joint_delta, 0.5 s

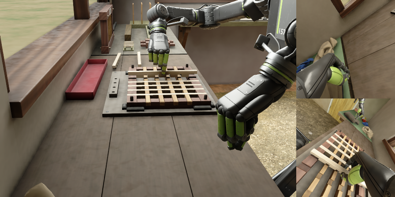R joints 46 66 -43 103 104 -74 -53, 421 -267 50, 1 2 -100, 17 99 2, 2, tips 16 35 123, 16 59 124, 6 44 63, -10 43 56, -22 42 51. L joints 98 84 -102 121 64 -58 45, 444 357 85, -1 -1 -100, -100 -1 1, 0, tips 14 -38 123, 19 -49 125, 6 -44 68, -10 -41 60, -21 -40 55. Torso joints 371. Base. Camera 706 836 378, -19 -91 -36, -98 20 -1

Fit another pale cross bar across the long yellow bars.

R481497495495492518486498t501509497i501491497m500500500r499500500l500500500 Lt501497499i500497500m500500500r500500500l500500500 B500500500
